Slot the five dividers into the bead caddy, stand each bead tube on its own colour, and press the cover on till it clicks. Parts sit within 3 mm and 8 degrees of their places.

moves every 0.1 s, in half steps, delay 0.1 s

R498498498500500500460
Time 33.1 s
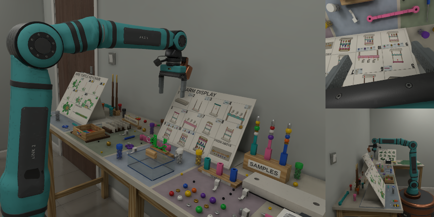C513 R512541511500600500424500565110

R492502505500496500460
R483508515500490500460
R465522533500476500460
R443538556500462500460
R421554576500446500478
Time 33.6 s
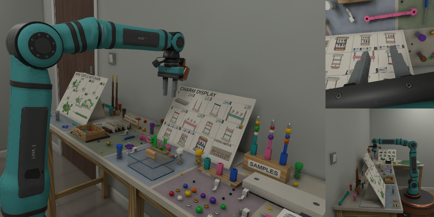C513 R508545515500600500418500557017

R404566592500436500500
R397572602502430500500
R393576606502426500500
R393576608502426500500
R391578605500426500500
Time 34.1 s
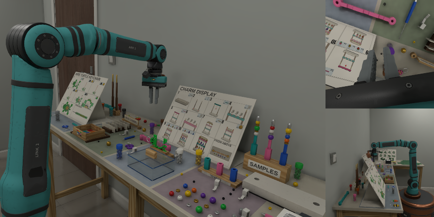C513 R488560535501600500401501512014

R391576605502426502500
R393578606502426502500
R393578606502426502500
R395578606502426500500
R399578600502430500500
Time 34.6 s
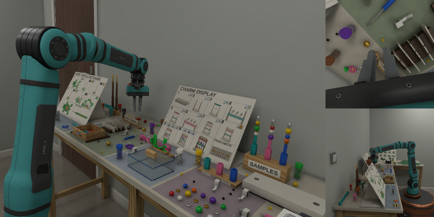C513 R466576557501600500408500460014

R406576593500436502500
R424564574500448502500
R445548554502462502500
R467526529502478502500
R485510513
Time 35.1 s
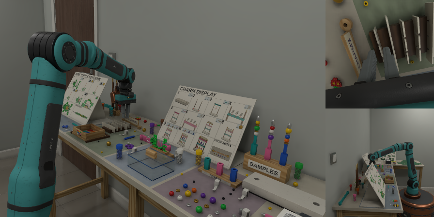C513 R451588572500600500428500431014

hold
R500498500502498500500
R500498498
hold
R500498498500500500500
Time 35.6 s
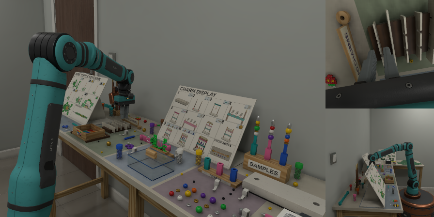C513 R451589573500600500429500430014

hold
hold
R500502496
R500510496500502500500
R500522496
R500532496
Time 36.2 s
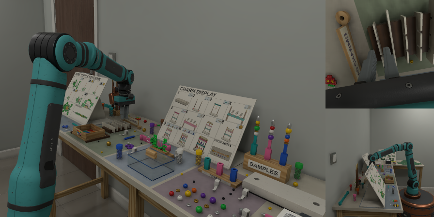C513 R451590573500600500429500430014

R500534496
R500530496
R500520498
hold
hold
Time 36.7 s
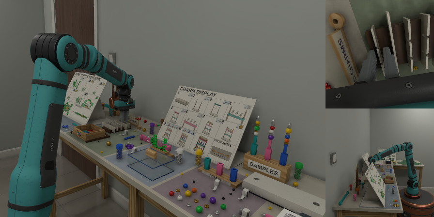C513 R451597572500600500428500430014

R500498498500500500486
hold
hold
hold
hold
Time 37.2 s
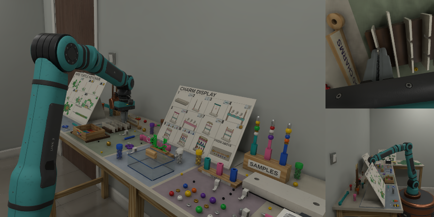C513 R451597573500600500428500430002

hold
R500496496
R500494494
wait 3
R500494498
R500482498
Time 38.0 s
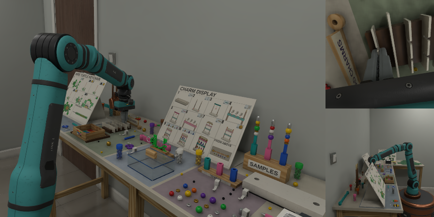C513 R451597572500600500428500430002

R500468498
R500444496500502500500
R497428490500506500500
R490420473502522500500
R480424454502540502500
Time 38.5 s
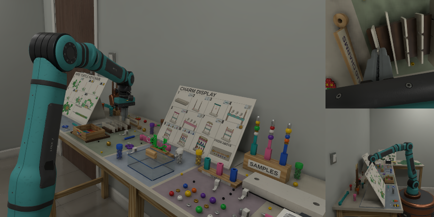C513 R451588572500600500427500432002

R465438439502558502500
R451454432500570502500
R440472429498576500500
R434482430498578500500
R430490430498580500500
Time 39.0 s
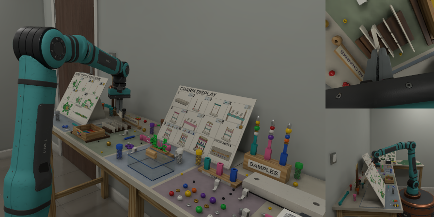C513 R442578560499600500405500469002

R427496432500580500500
R425502434500580500500
R423508435500580500500
R423516435500580500500
R423526437500580500500
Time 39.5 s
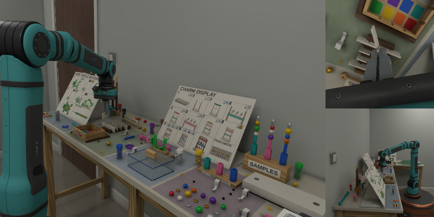C513 R427578546500600500403500525002

R429532440500574500500
R434538446500566502500
R451532458500552502500
R466524471500536502500
R481512482500520500500
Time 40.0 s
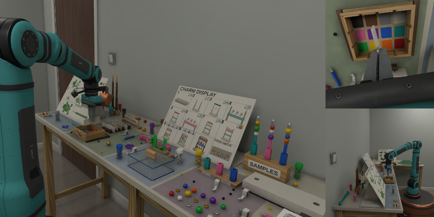C513 R414585536500600500426500567002

hold
hold
hold
hold
R500506498
R500516498
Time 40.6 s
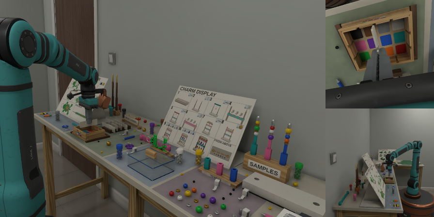C513 R412587535500600500430500571002

R500526498
R500530498
R500532498
R500532498
R500530498
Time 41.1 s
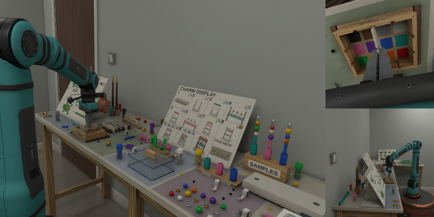C513 R412593535500600500430500571002

R500526496
R500516498
hold
hold
hold
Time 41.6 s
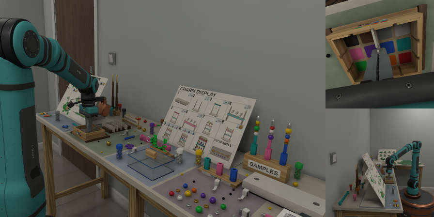C513 R412597535500600500430500571002

R500498498502500500512
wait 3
R500498496
hold
hold
R500484498
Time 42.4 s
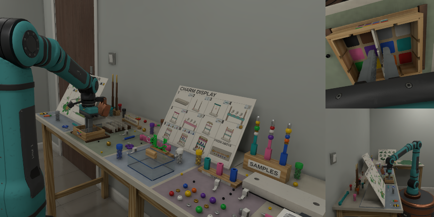C513 R412597535500600501430499571014

R500470498500502500500
R502444500500506500500
R508430505500512500500
R517428513500528500500
R526440522500546500500
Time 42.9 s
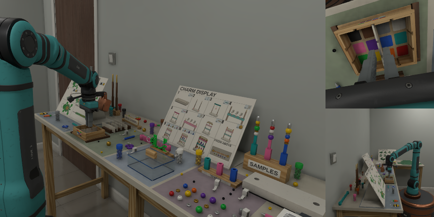C513 R413587535500600501435499576014

R534458531500562500500
R539470537500570500500
R541482540500576500500
R543490540500578500500
R543498540500578500500
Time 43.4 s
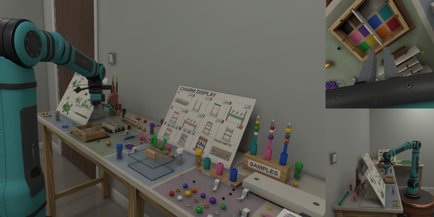C513 R421581543500600501478499597014

R543502540500578500500
R543508540500578500500
R543510540500578498500
R543516540500578498500
R543520540500576500500
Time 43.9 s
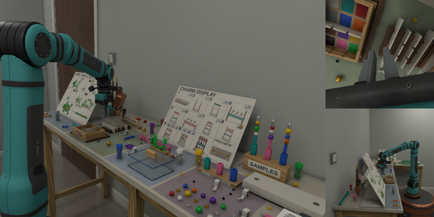C513 R430583552500600500533500594014

R539526537500572500500
R536526531500564500500
R528520524500550500500
R519514516500534500500
hold
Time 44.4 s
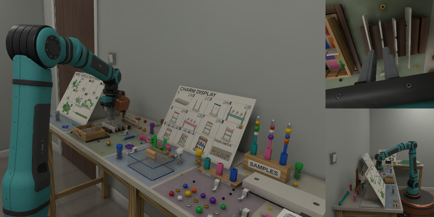C513 R436588558500600500569500572014

hold
hold
R500498498
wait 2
R500508498
R500518498
R500530498
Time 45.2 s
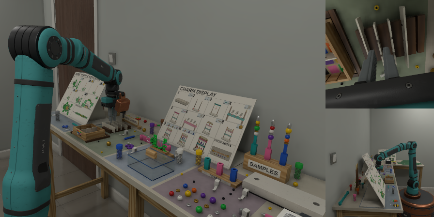C513 R437590559500600500571500570014

R500534498
R500532498
R500526498
R500516496
hold
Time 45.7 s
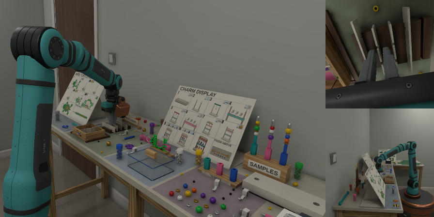C513 R437596559500600500571500570014

hold
R500496498502502500486
hold
hold
R500498498500500500500
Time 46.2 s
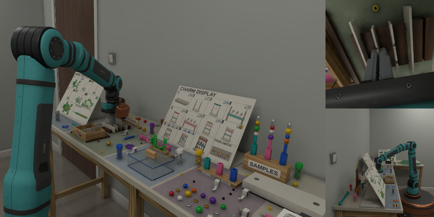C513 R437597559500600500572500570002

hold
hold
R500484498
R500468498
R498442498500498500500
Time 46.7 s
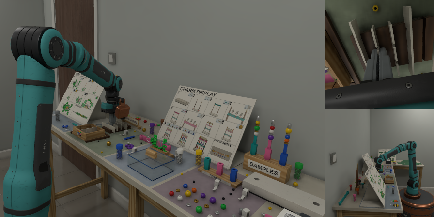C513 R437596559500600500572500570002

R497426494500494500500
R485422489500478500500
R474426480500460500500
R460442473500442500500
R452456468500430500500
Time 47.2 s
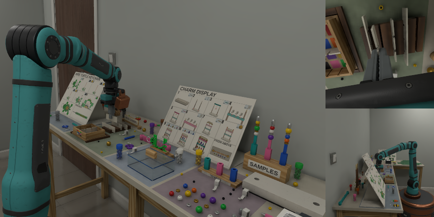C513 R434583557500600500561500579002

R449472466500422500500
R447482465500420500500
R445492463500420500500
R447498463500420500500
R447504463500420502500
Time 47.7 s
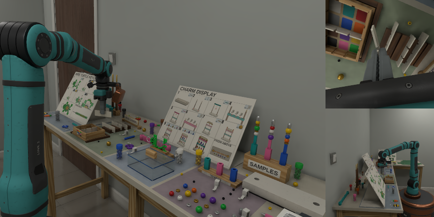C513 R424578551501600500511500599002

R447510463500420502500
R447518463500420502500
R447524465500420500500
R451532466500426500500
R454534470500434500500
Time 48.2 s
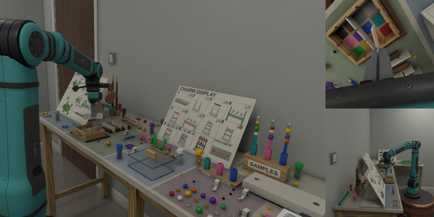C513 R413582544500600500455500589002

R466530475500450502500
R475520482500464502500
hold
R494502496502492500500
hold
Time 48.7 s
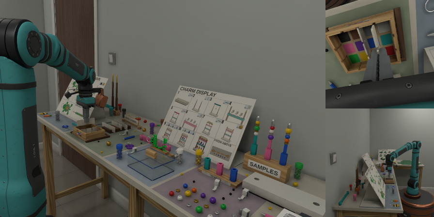C513 R407587540500600500430500572002

hold
R500498498500500500500
hold
R500504498
R502510498
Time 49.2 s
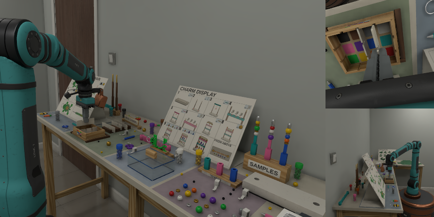C513 R407587540500600500430500572002

R502520498
R502526498
R500530498
R500532498
R500530498
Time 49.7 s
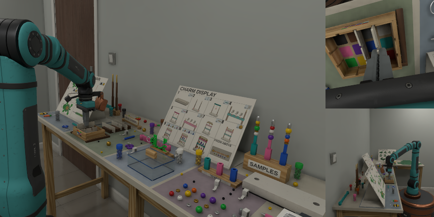C513 R407593540500600500430500572002

R500528496
R500522496
hold
hold
hold
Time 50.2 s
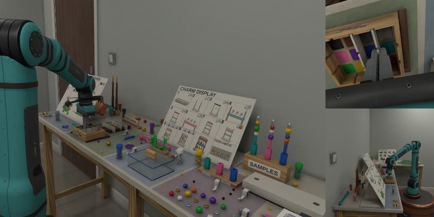C513 R407597540500600500430500572002

R500500498500500500512
hold
hold
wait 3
R500484498
R500468498
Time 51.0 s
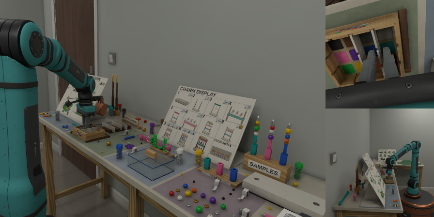C513 R407597540500600500430500572014

R504444500500504500500
R510428505500512500500
R523430512500528500500
R536440521500546500500
R548458528500562500500
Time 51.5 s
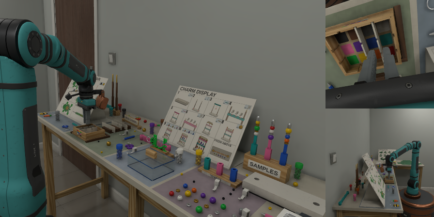C513 R409586541500600500437500577014

R555470533500572500500
R559482535500576500500
R561490535500578500500
R561496537500578498500
R561500535500578498500
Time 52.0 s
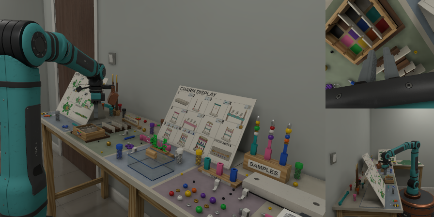C513 R420582549499600500483500599014

R561506537500578498500
R561510537500578500500
R561516539502578500500
R559520539502576500500
R555524537500570498500
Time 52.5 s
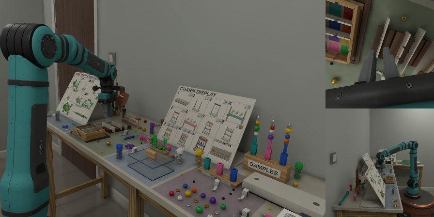C513 R433584557500600500538500592014

R547526534500564500500
R536522525500548500500
R525516516500534500500
R513506507500518498500
hold
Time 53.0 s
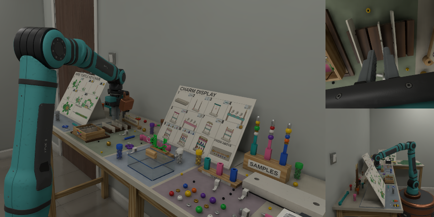C513 R441589563500600500570500572014

hold
R500498498
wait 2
R500508498
R500518498
R500528498
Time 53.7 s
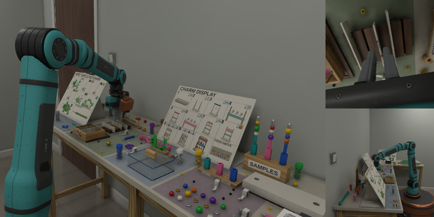C513 R441590564501600500571500570014

R500534498
R500532496
R500526496
R500516496
hold
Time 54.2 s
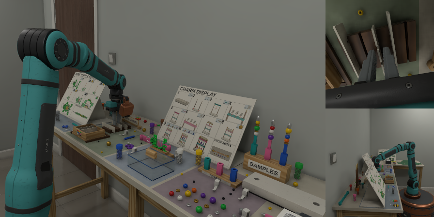C513 R441596564501600500571500570014

R500500498
R500496498500500500486
hold
hold
R500498498
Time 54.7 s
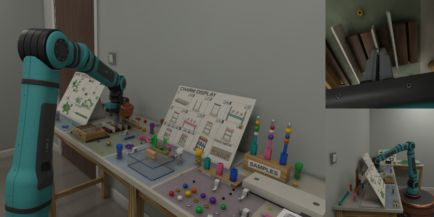C513 R441597563501600500571500570002

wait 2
R500484498
R500468498
R498442496
R497426492502494500500
R490420481502480500500
